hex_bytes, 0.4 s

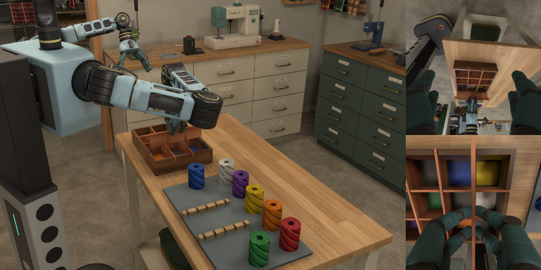R -103 622 1326, 0 100 0, 43 0 -90, 0, tips 19 -7 130, 19 8 130, -19 7 131, -19 -8 131. L -301 498 1678, 24 88 -42, 86 0 50, 112, tips 19 66 131, 19 -66 131, -19 -66 131, -19 66 131. Base. Camera 748, 0 44 90, 100 0 0

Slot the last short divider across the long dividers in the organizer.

80880780B7F27F8812FFF8008008008008008008008008008008008007F57FE801800800800000800800800800800800800800800800800800800800800
